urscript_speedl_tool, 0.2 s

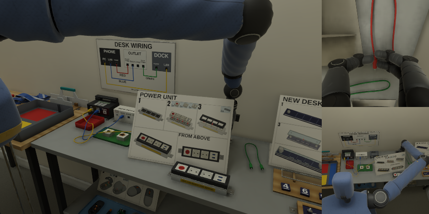R 296 570 954, -4 100 6, 40 -4 92, 3, tips 0 -15 158, 15 7 160, -15 14 160. Base. Camera 593, 0 38 92, 100 0 0

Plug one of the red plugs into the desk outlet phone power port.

speedl(in_tool([0.005, 0.017, -0.112, 0.06, -0.04, -0.41]), a=5)
rq_move(255)
set_thumb([0.000, 0.000, 0.000])
set_index([0.000, 0.000, 0.000])
set_middle([0.000, 0.000, 0.000])
set_base([0.000, 0.000, 0.00])
